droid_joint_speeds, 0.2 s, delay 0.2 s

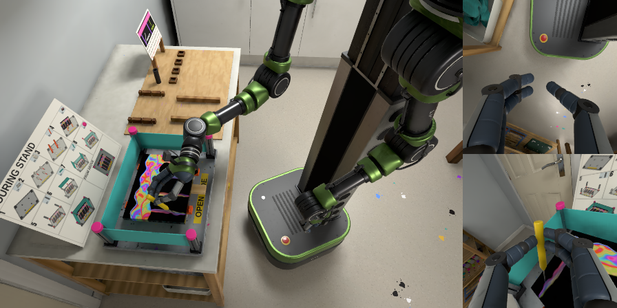R joints -19 5 89 79 -44 34, 644 62 990, 87 38 -32, 30 -92 -26, 7, tips 0 -11 144, 12 12 146, -12 12 146. L joints 1 -31 94 -1 -100 -1, 147 224 672, 5 0 -100, -100 0 -5, 20, tips 0 19 145, 12 -18 146, -12 -18 146. Torso joints 687. Base. Camera 565 503 1748, -20 -54 -82, -93 37 -2

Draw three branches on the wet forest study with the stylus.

[0.01, 0.00, -0.04, 0.04, 0.00, -0.06, 1.00, 0.000, 0.000, 0.000, 0.000, 0.000, 0.000, 0.000, 0.000, 0.000, 0.00, 0.00, 0.00, 0.00, 0.00, 0.00, 0.84, 0.000, 0.000, 0.000, 0.000, 0.000, 0.000, 0.000, 0.000, 0.000, 0.000, 0.000, 0.000, 0.00]
